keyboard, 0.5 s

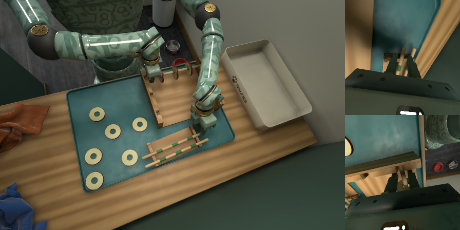R -18 643 404, 0 100 1, -34 0 94, 26. L 201 668 182, 15 93 -34, 37 -38 -85, 26. Base. Camera 1527, 11 93 34, 99 -12 0

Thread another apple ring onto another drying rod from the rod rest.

R> a10 r42 s30 k6 q12
